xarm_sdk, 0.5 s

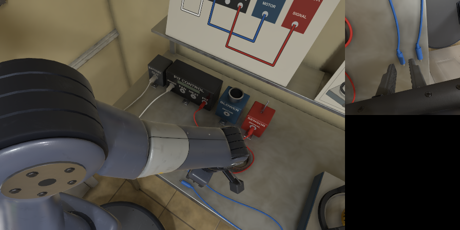R 343 -267 48, 5 23 -97, -98 22 0, 26. Base. Camera 126 -274 671, 51 17 -84, 31 -95 -1
arm.set_servo_cartesian([343.1, -267.3, 48.2, 179.9, 13.5, -102.6])
arm.set_gripper_position(200)
base.move(0.0, 0.0, 0.0)

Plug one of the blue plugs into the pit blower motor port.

arm.set_servo_cartesian([345.9, -265.2, 15.8, 179.9, 13.5, -102.7])
base.move(-0.1, 0.0, 0.0)
